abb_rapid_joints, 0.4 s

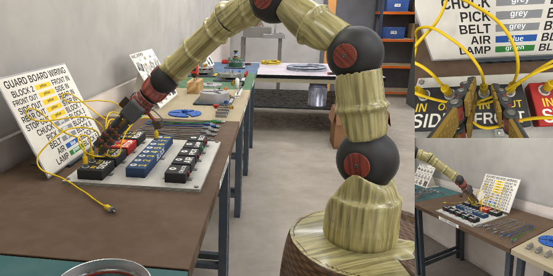R joints 52 12 38 77 58 25 -79, 579 -546 940, 64 -25 -72, -37 -93 0, 24. Torso joints 94. Base. Camera 573 812 1322, -22 -94 -27, -97 22 1
MoveAbsJ [52.2,12.0,37.6,77.2,58.2,24.6,-78.8], vmax, fine, tool0;
g_MoveTo 23.5;
Set_torso [94.3];
Set_base [0.0,0.0,0.0];

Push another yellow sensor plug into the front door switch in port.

MoveAbsJ [52.8,10.0,37.3,78.9,57.2,25.5,-78.1], vmax, fine, tool0;
Set_base [0.1,-0.1,0.0];
